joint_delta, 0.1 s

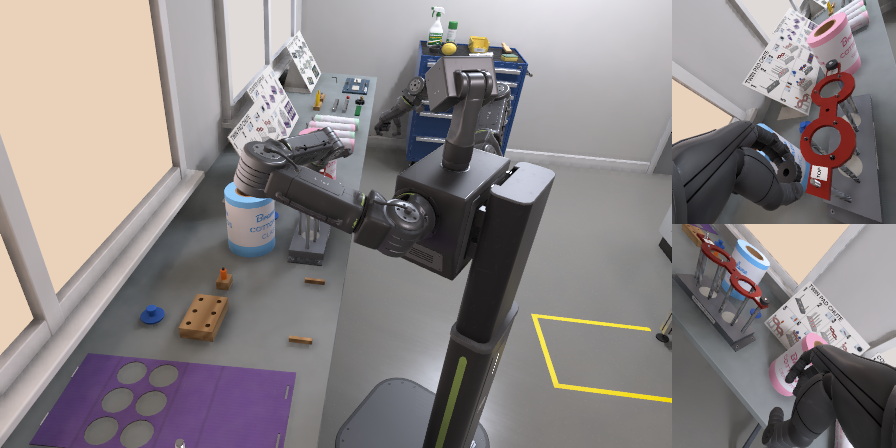R joints -30 109 19 79 139 -57 -56, 503 -481 1046, 0 0 -100, 77 64 0, 20, tips 14 16 91, 14 61 91, 5 36 62, -9 33 56, -18 33 50. L joints 111 30 -103 121 67 -71 83, 469 15 1050, 0 0 -100, -97 25 0, 22, tips 13 -21 104, 20 -56 105, 6 -57 105, -9 -36 47, -18 -35 43. Torso joints 720. Base. Camera -307 982 1735, 48 -69 -55, -80 -60 5

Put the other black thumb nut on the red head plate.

R497501501497502500498501t500499500i500500500m500500499r500501499l500500500 L497494488501489507511485t501485496i499508498m500508497r500500500l500500500 B500500500
